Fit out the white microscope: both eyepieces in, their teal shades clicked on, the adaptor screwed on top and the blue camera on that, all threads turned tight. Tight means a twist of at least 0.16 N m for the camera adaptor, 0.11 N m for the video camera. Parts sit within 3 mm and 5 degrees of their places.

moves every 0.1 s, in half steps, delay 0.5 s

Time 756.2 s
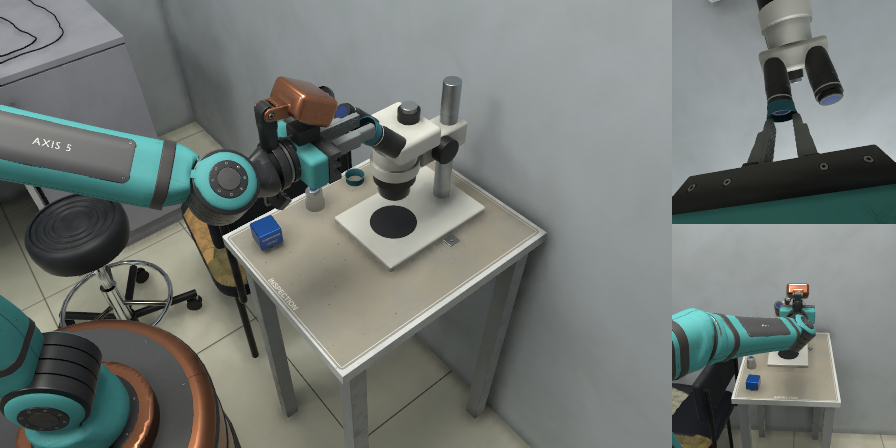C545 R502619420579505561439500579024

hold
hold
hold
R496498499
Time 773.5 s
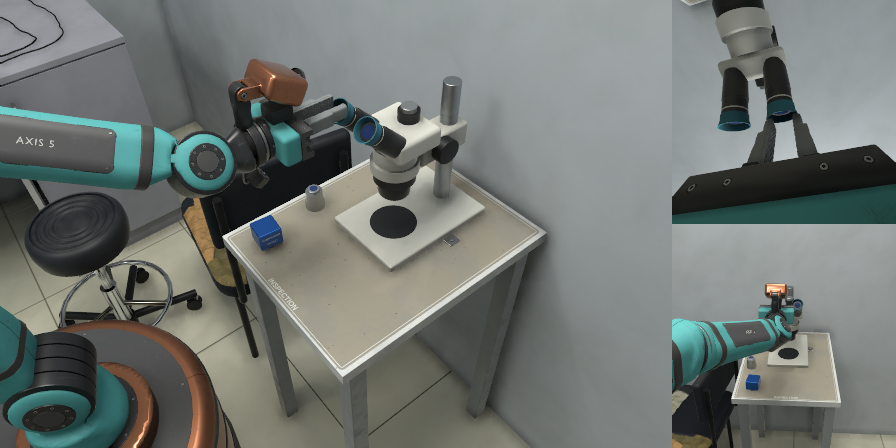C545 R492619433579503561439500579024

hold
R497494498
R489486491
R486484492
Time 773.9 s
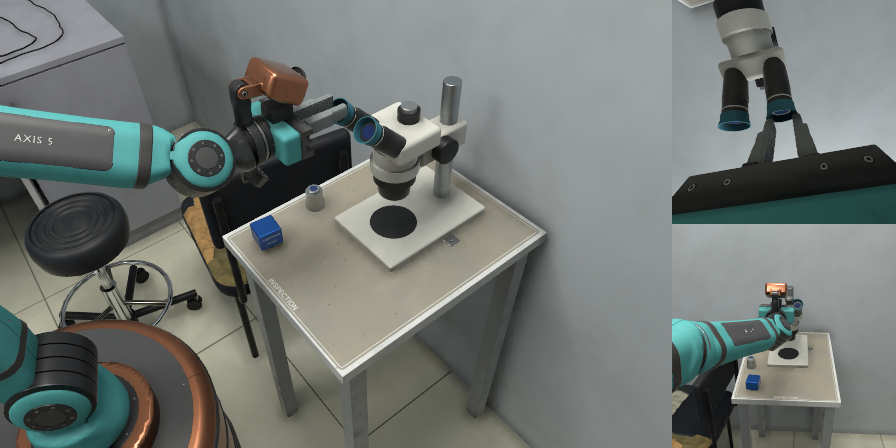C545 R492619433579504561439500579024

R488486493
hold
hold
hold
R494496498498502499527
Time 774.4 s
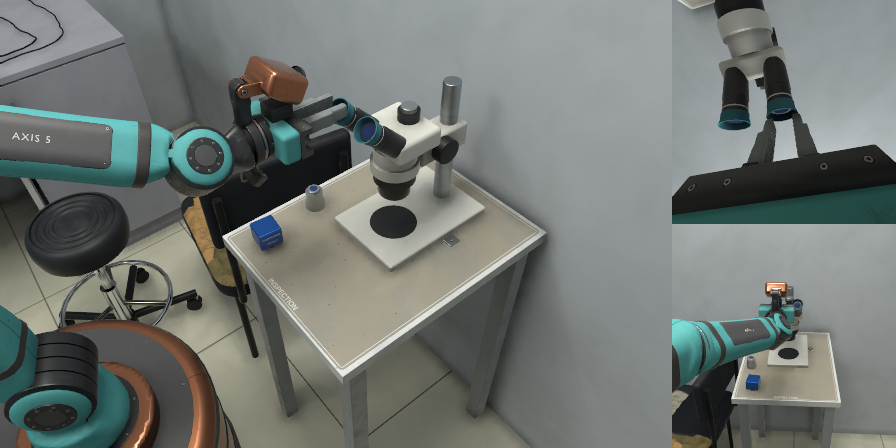C545 R492619433579505561439500579024

R487496497494504498500
R468506498480508497500
R451520505462512497500
R442536514447512501500
R441550524439508503500
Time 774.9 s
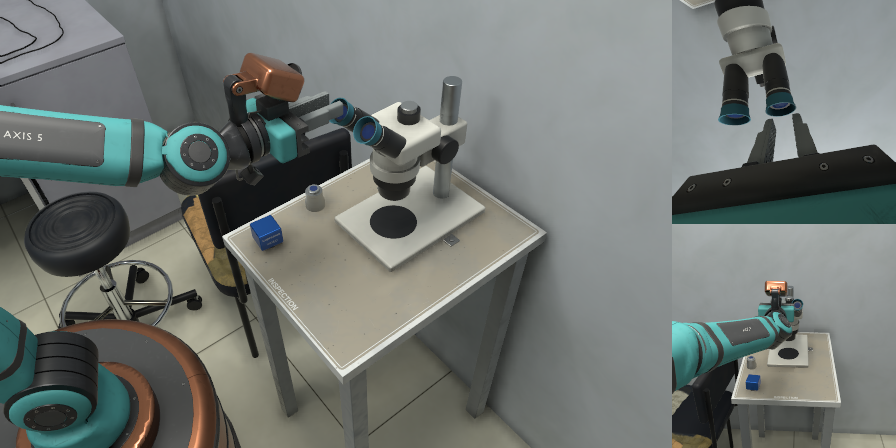C545 R491617432579505561439500579024

R448558530437506507500
R458556529442502511500
R469550530450498512500
R479544529461494514500
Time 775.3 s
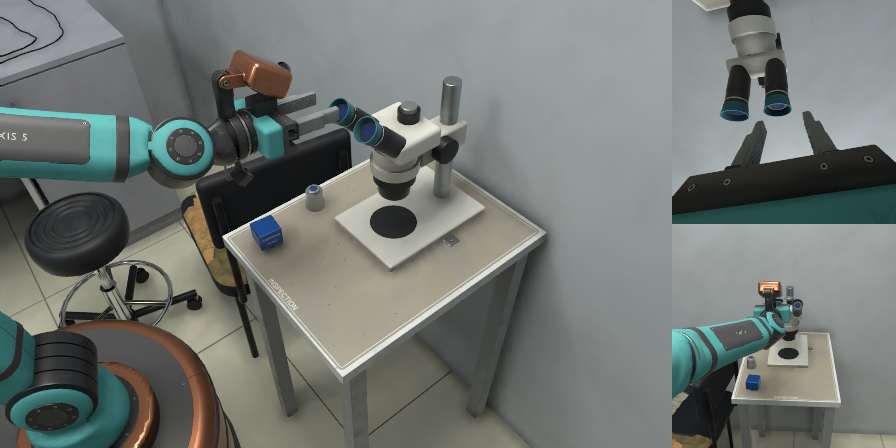C545 R485620433582513555443514581051

R485542531464492515500
R487538530468490515500
R487536528467492514500
R489538528465490515500
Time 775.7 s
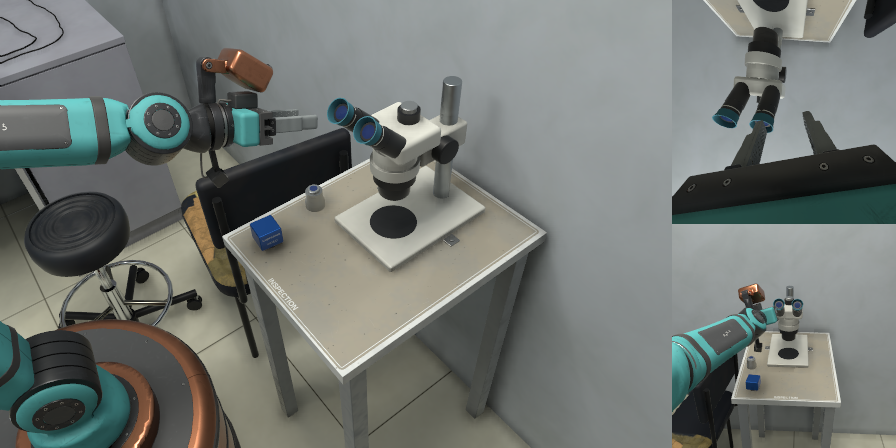C545 R478628437583533545444537575051

R492556537452484524500
R495576549437476536500
R500598558426466552500
R505612561422458562500
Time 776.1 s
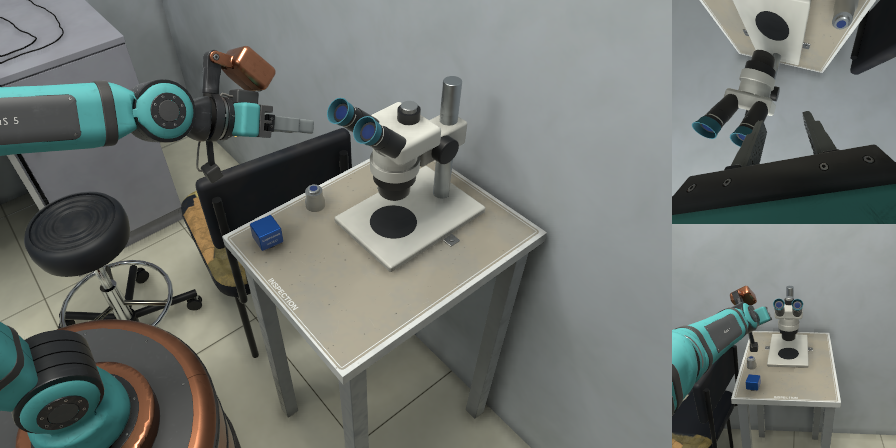C545 R476635441578548541438545564051

R506618556426452572500
R506624547434448578500
R503622534445450578500
R499612520461458570500
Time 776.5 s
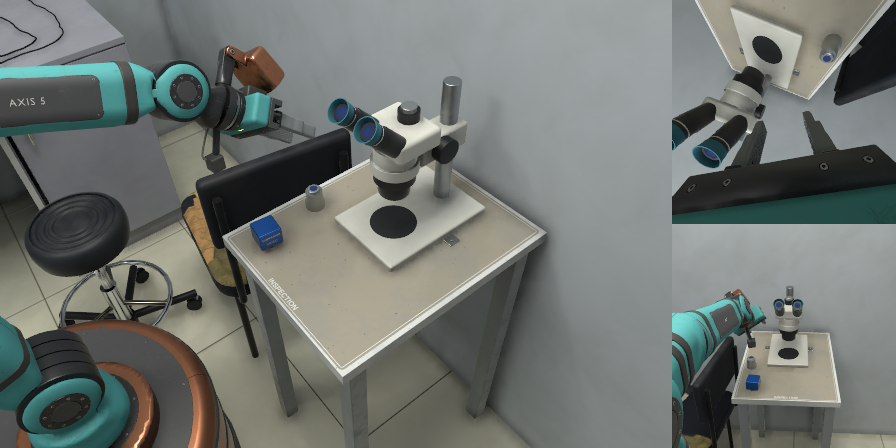C545 R475646448564570531425551542051

R496592510474468553500
R496562502485482533500
R496536498
hold
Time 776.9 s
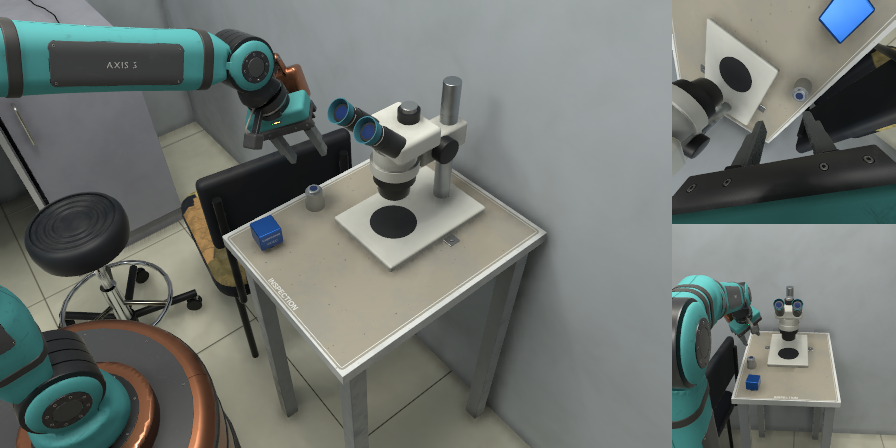C545 R476665456525596510403525503051

hold
R500500498
hold
hold
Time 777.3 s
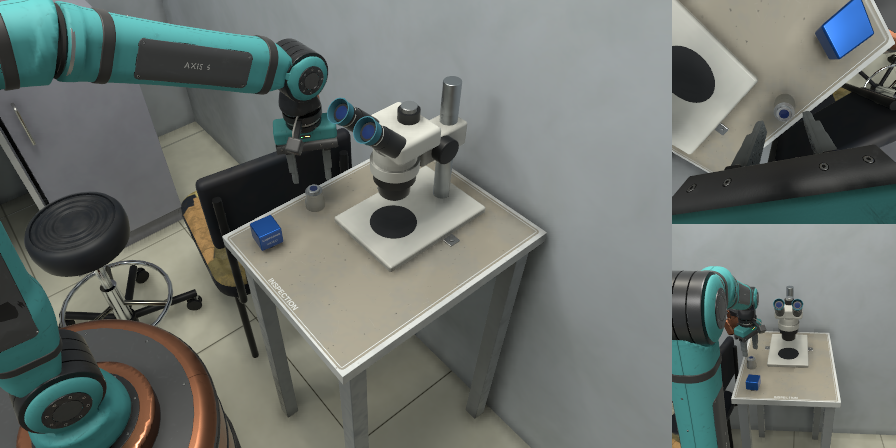C545 R476678457501600500401501488051

hold
hold
hold
R500498498
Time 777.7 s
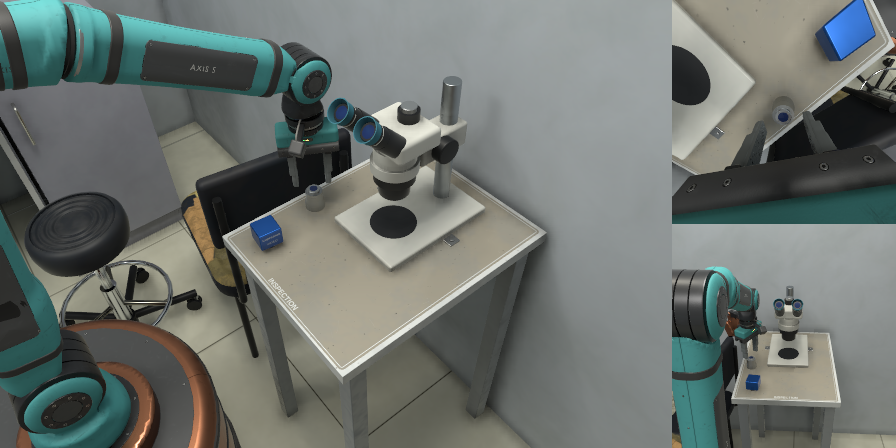C545 R476678457500600500401500488051

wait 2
R500502498
R498508498
R498522498
R498536498502500500500
R498548498
R498550498
R500540498
R498526498
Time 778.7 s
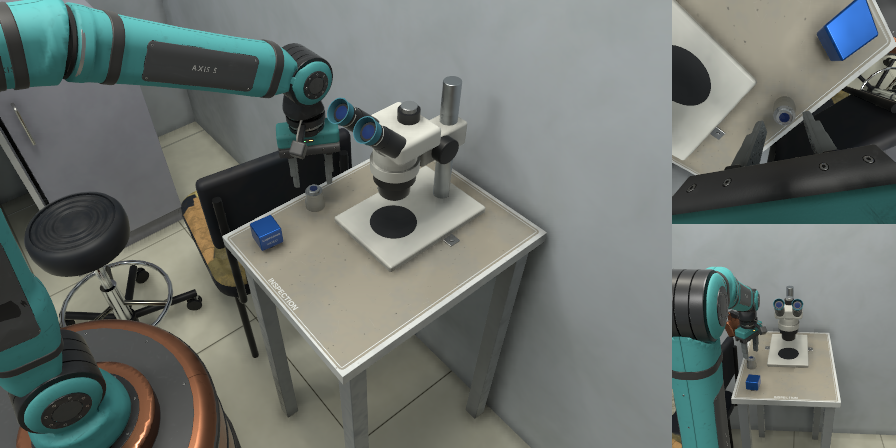C545 R476679457500600500401500488051

R498514498
hold
hold
hold
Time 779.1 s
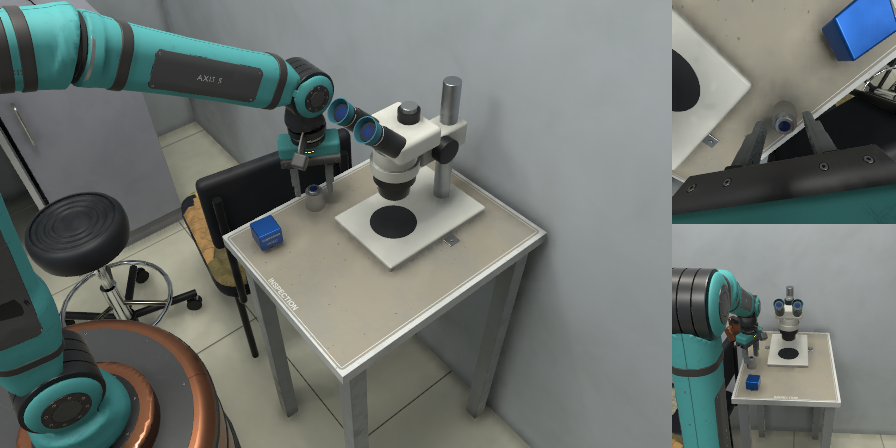C545 R476687457500600500401500488051

hold
R500498500500500500469
hold
hold
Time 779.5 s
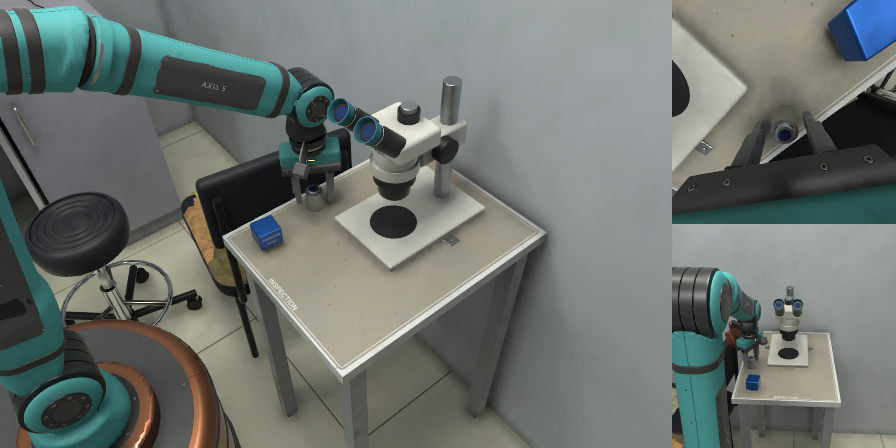C545 R476690457500600500401500488051

hold
R498494498
R498488498500498500500
R496468498500492500500
R492438499502482498500
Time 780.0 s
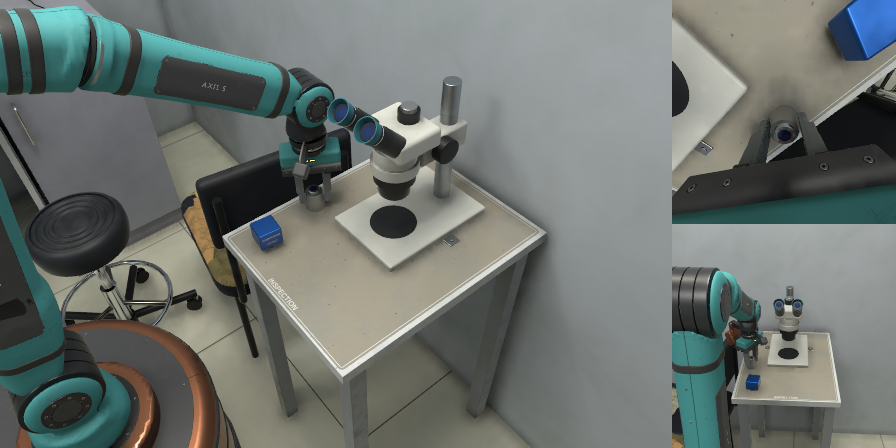C545 R476689457500600500401500488033

R482408502502466498500
R467384503503446496500
R458370504503432495500
R458362503502422492500
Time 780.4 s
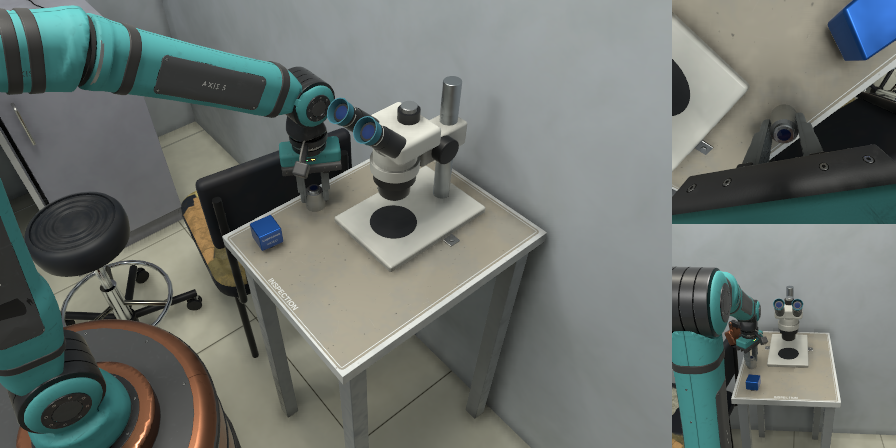C545 R476689457500600500401500487033

R468358498503422493500
R487356495502424492500
R512358489501428491500
R536364486501434493500
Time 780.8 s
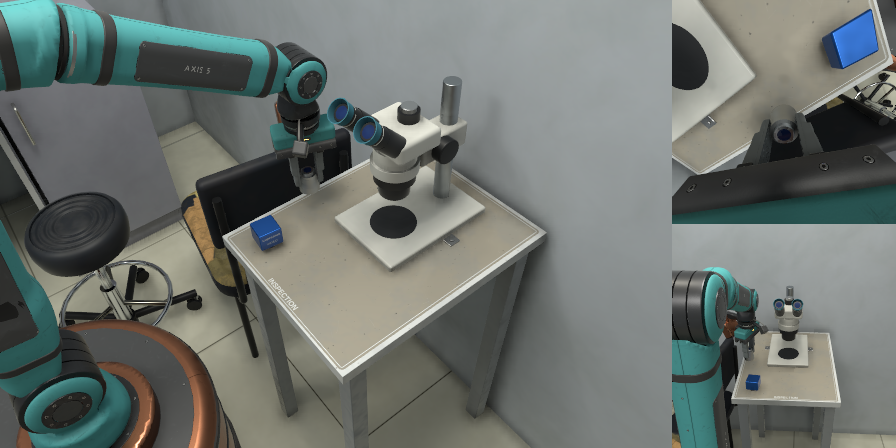C545 R474675458501600501405501468033

R558370479499438493500
R576380477498442494500
R591390474496444493500
R602400472494446494500
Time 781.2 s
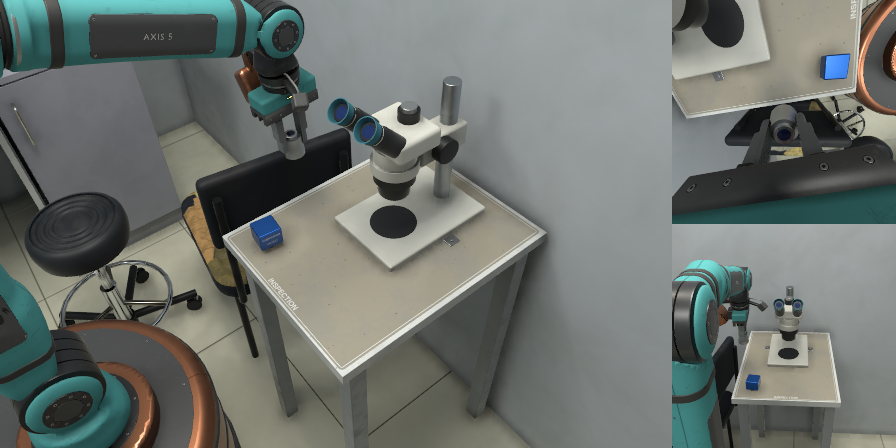C545 R469654458504600504427506432033

R612410470494448496500
R618420468494450496500
R624432467493450498500
R626444468494452499500
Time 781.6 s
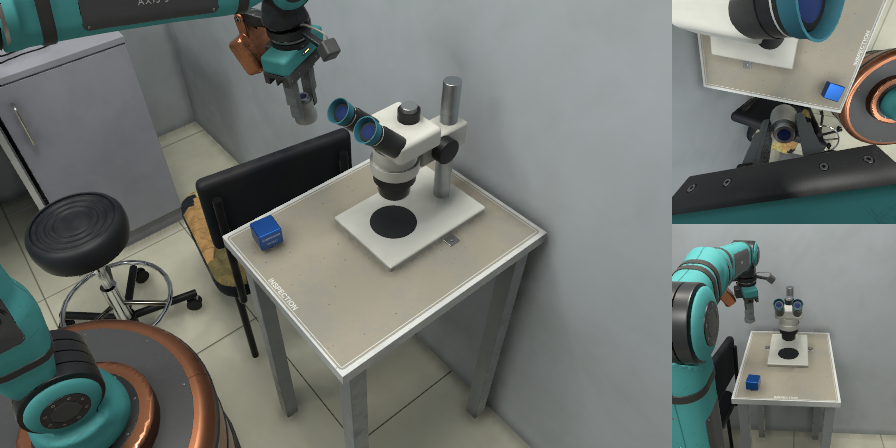C545 R480631454507600506458508410033

R621464468492454503500
R608488471493458507500
R584512476492464508500
R557532482494472508500
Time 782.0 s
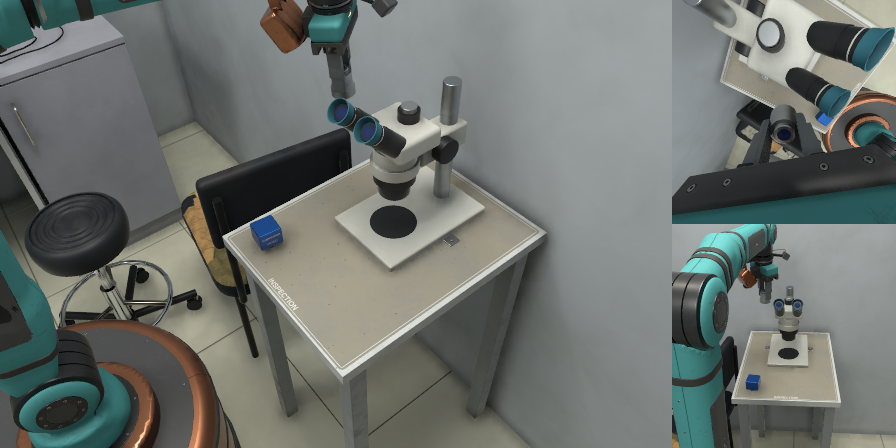C545 R498618450507600505485506401033

R531538491495482506500
R513532494497490504500
R505520497
hold
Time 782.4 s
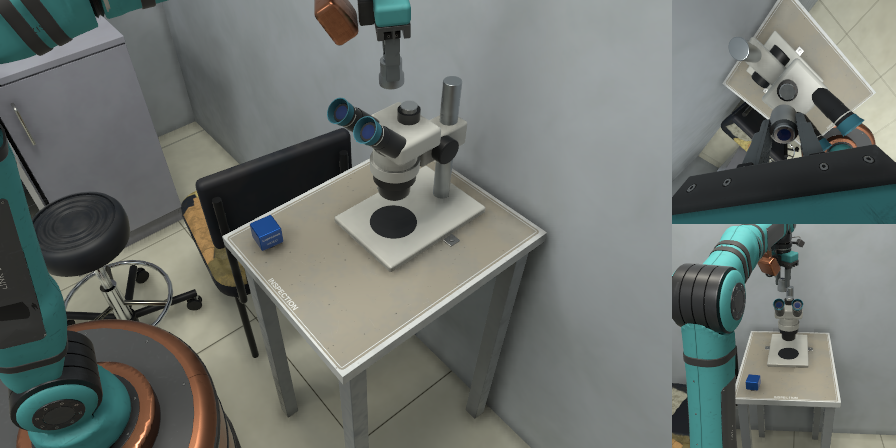C545 R517615445503600502509502400033

hold
hold
hold
R496498497
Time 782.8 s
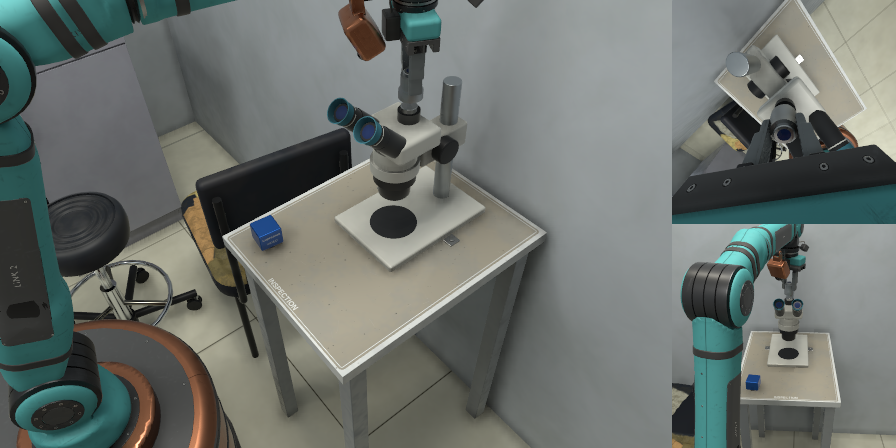C545 R521620444500600500517500401033

R494502497
R492506497
R492508497
R494510497
R496508497
R498508498
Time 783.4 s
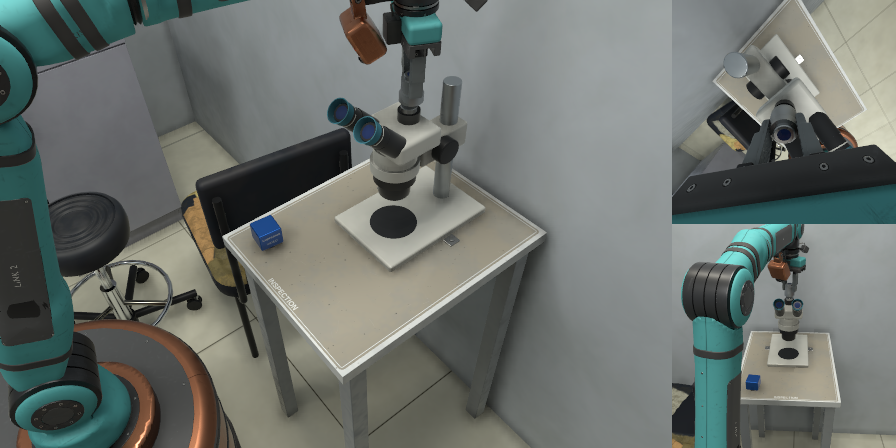C545 R521621444500600500517500402033

R498506498
R498506498
R498504500
R498502500
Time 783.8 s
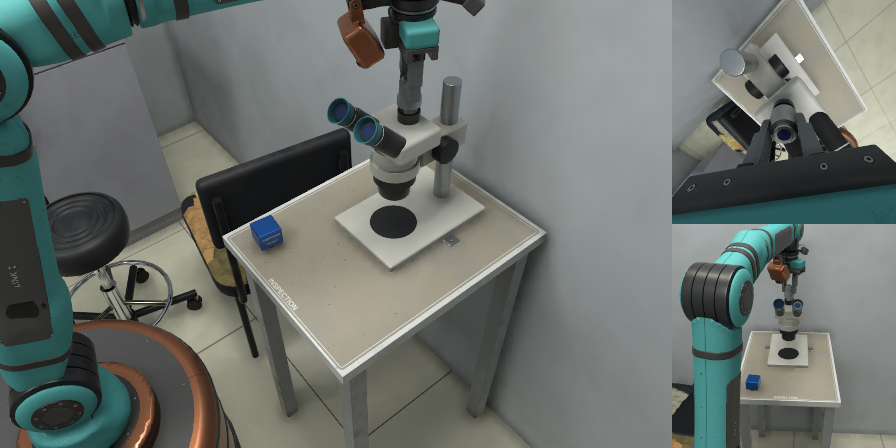C545 R520623444500600500517500402033

hold
hold
R498500498500546500500
R498500498500592500500
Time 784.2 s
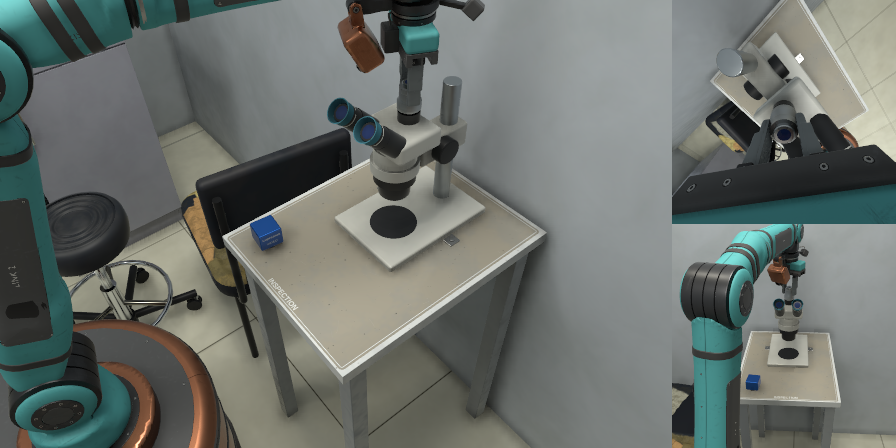C545 R520625444500600500517500402033

R498500498500632500500
R498500498500648500500
R498500498500652500500
R497500497500652500500
R496500498500652500500
R497500497500652500500
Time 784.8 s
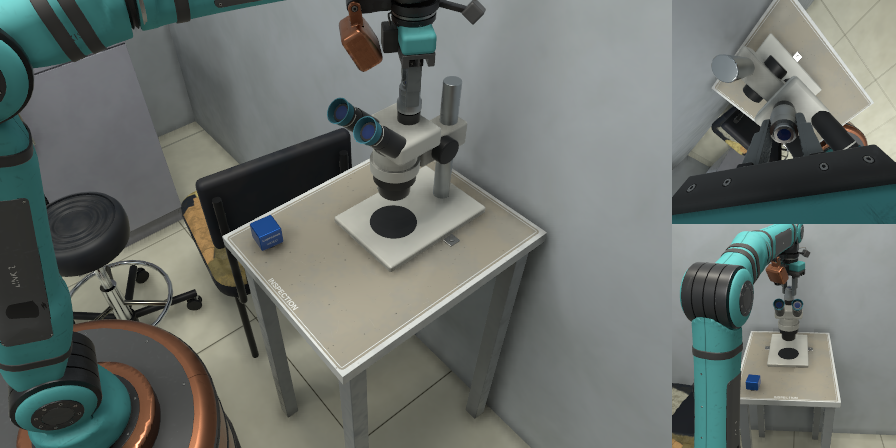C545 R520625444500600500491500400033

R497500498500654500500
R496500499500654500500
R496500497500654500500
R496500498500652500500
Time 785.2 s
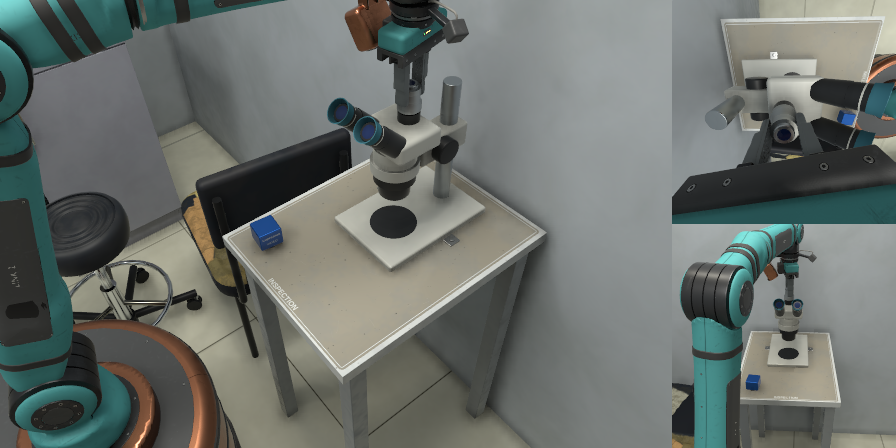C545 R520625444500600500421500438033

R498500499500652500500
R497500499500652500500
R496500498500654500500
R496500499500654500500
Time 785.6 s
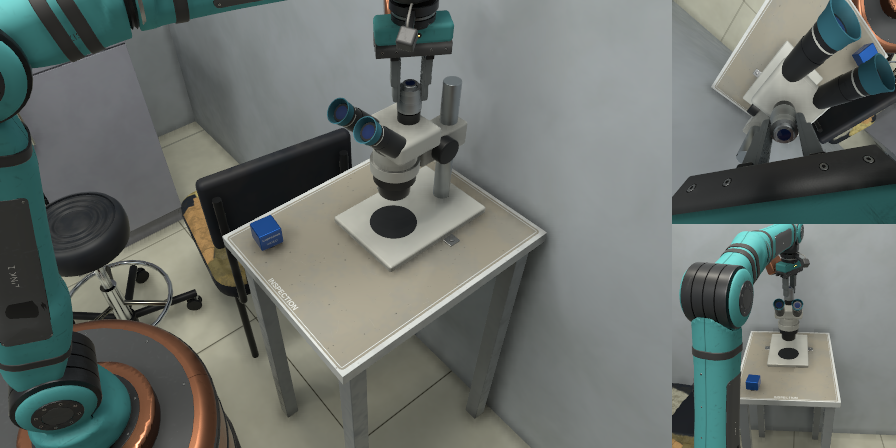C545 R520625444500600500401500517033

R496500498500652500500
R496500499500652500500
R496500498500652500500
R498500498500652500500
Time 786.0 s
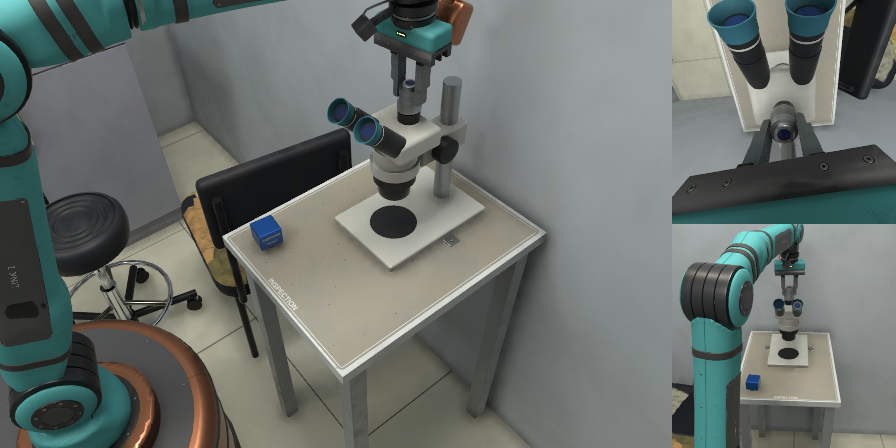C545 R520625444500600500445500584033

R497500499500652500500
R497500499500652500500
R499500499500654500500
R498500499500654500500
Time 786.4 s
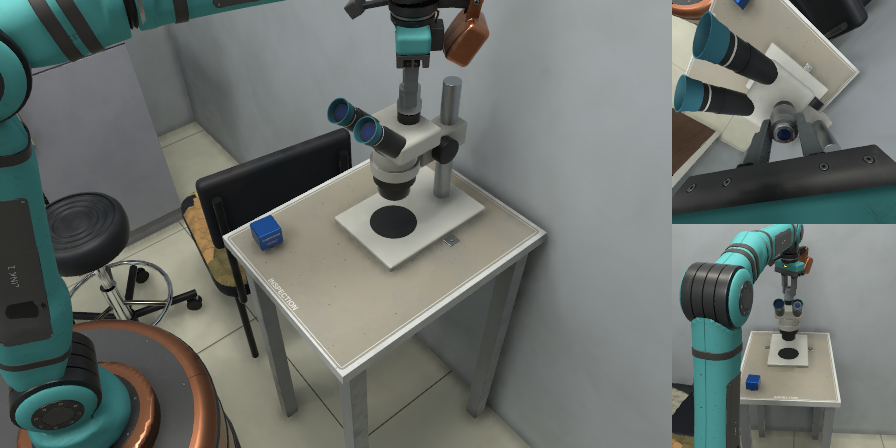C545 R520625444500600500525500597033

R498500499500652500500
R498500498500652500500
R498500498500652500500
R498500499500646500500
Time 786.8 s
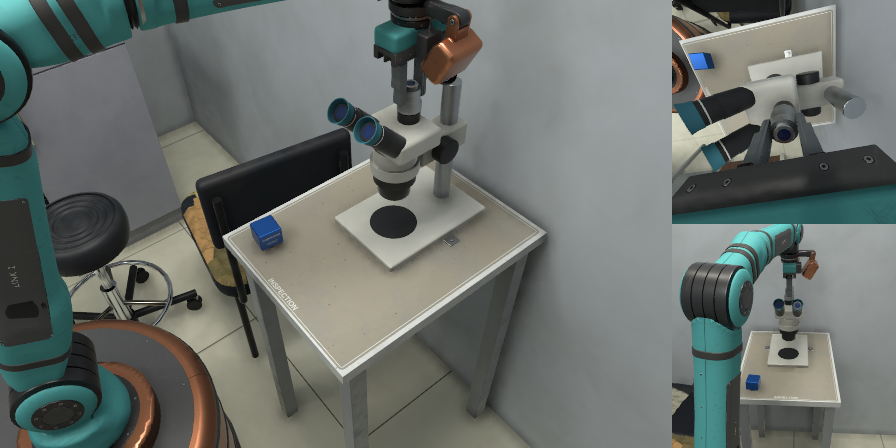C545 R520625444500600500588500547033

R497500499500606500500
R497500500500562500500
hold
hold
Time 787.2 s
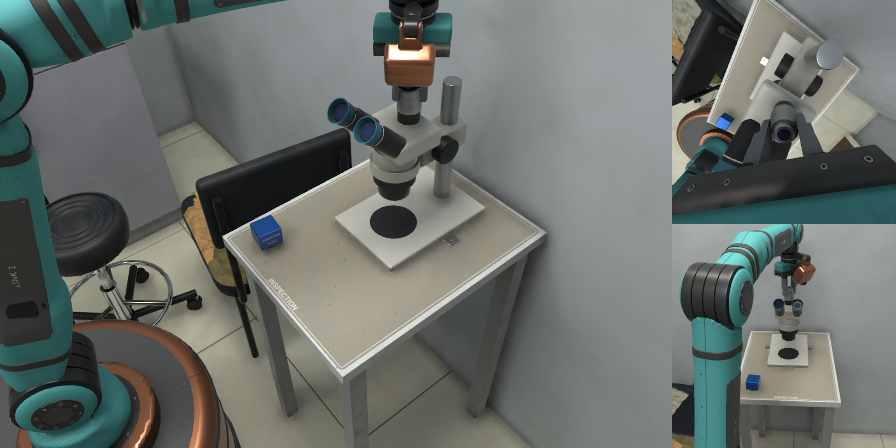C545 R520625444500600500597500477033

hold
hold
R498496499
hold
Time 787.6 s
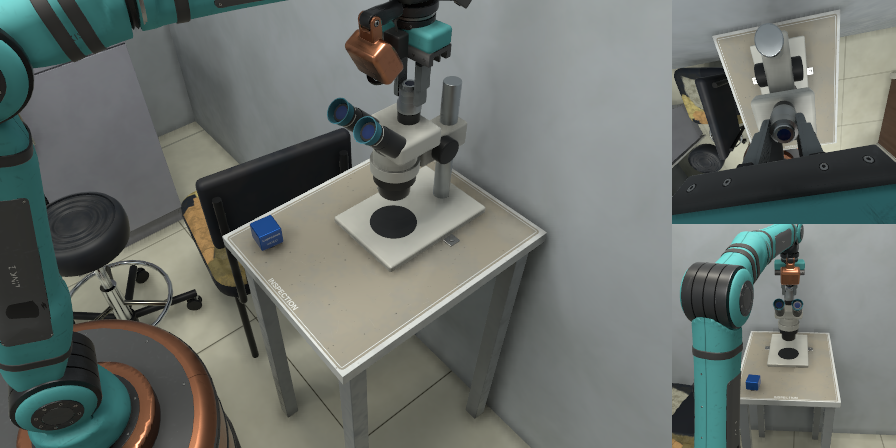C545 R520625444500600500564500423033

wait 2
R498498499500500500512
R498500499500492500500
R496500499500452500500
R497500498500408500500
R497498497500372500500
R497498497500356500500
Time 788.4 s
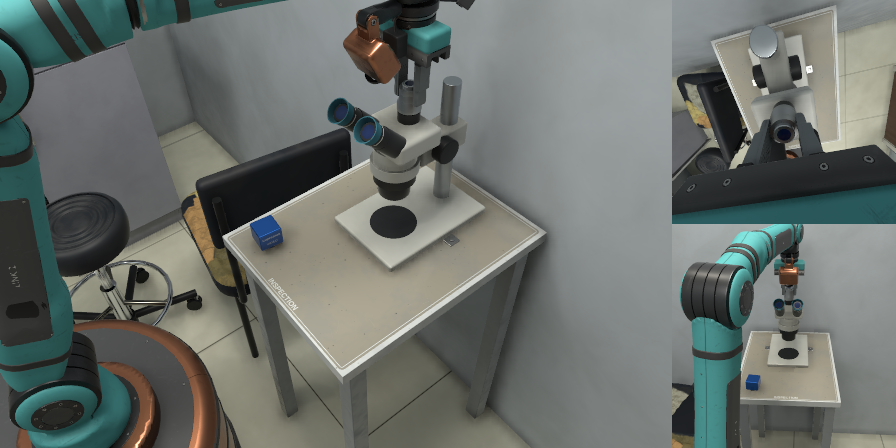C545 R520625444500600500561500421033

R499498498500350500500
R497498499502348499500
R498496498502346500500
R498496498502346500500
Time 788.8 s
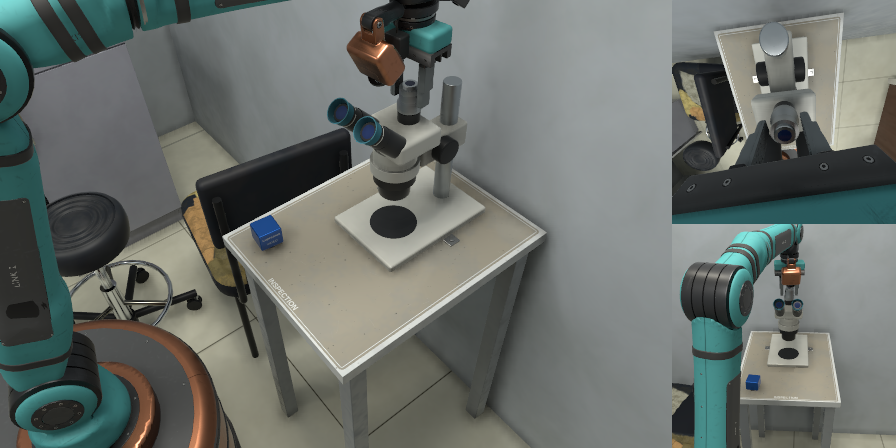C545 R520625444500600500580500440045

R497496497500348500500
R498498499501348498500
R498498499501348498500
R499498498502348499500
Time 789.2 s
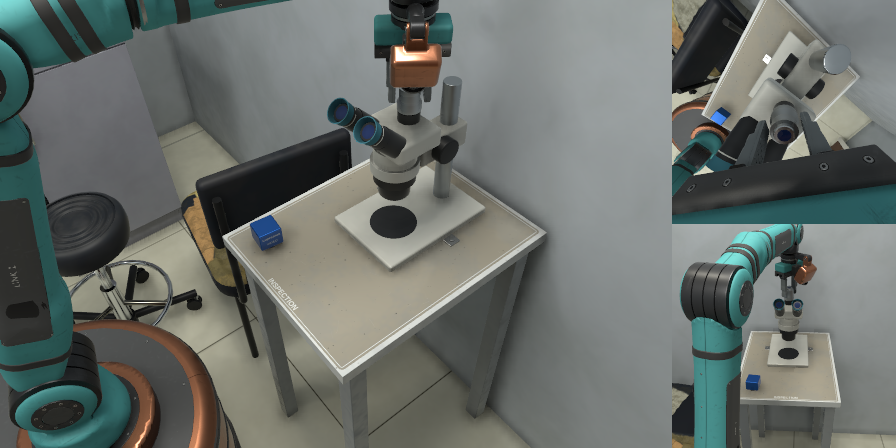C545 R520625444500600500598500517045

R498498496500348500500
R497498497500348500500
R498496498500348500500
R498496498500348500500
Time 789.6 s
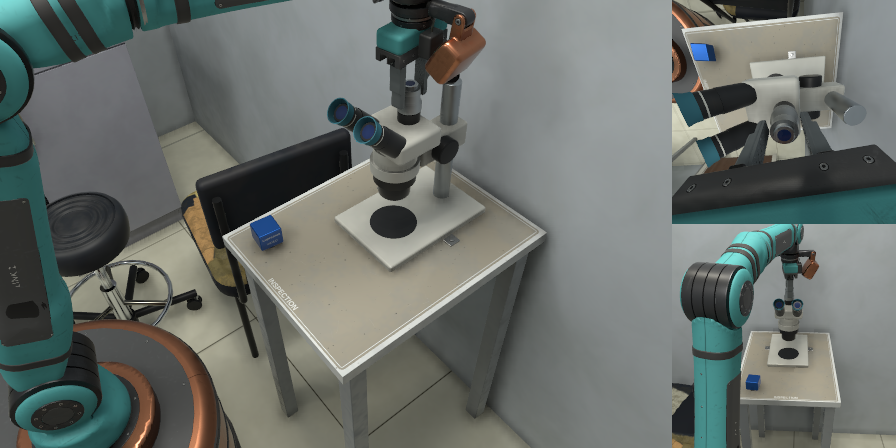C545 R520625444499600500562500579045

R499496497503348499500
R498498499503346499500
R499498499503346500500
R499498498500348500500
